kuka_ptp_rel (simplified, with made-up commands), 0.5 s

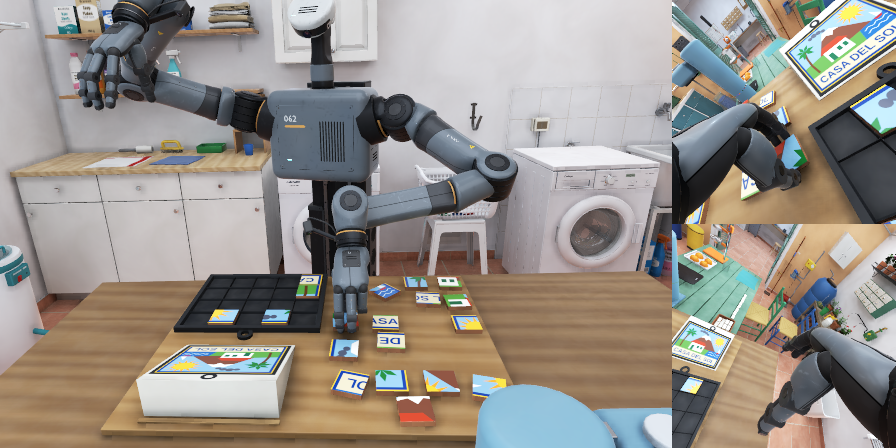R joints 93 79 -52 112 87 -92 55, 563 -200 452, 0 0 -100, 100 0 0, 96, tips 17 -13 122, 29 106 123, 6 107 125, -18 107 121. L joints 33 63 -59 124 21 -80 89, 530 192 33, 0 0 -100, -95 -30 0, 48, tips 17 -13 124, 26 -77 125, 6 -77 125, -13 -40 66. Torso joints 718. Base. Camera 1251 410 497, -90 -29 -34, -29 96 -3

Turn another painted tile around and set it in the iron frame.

R: PTP_REL {A1 0.12, A2 -0.19, A3 -0.04, A4 -0.27, A5 -0.02, A6 -0.11, A7 -0.09}
L: PTP_REL {A1 3.17, A2 7.81, A3 0.95, A4 3.94, A5 10.66, A6 15.46, A7 -20.57}
L: GRIP(30.9)
L: SET_thumb({thumb_x -0.3, thumb_y -4.0, thumb_z -0.5})
L: SET_index({index_x -0.3, index_y 2.1, index_z -0.4})
L: SET_middle({middle_x 0.0, middle_y 2.0, middle_z -0.9})
L: SET_ring({ring_x 0.2, ring_y 0.0, ring_z -4.4})
SET_torso({t1 -1.0})
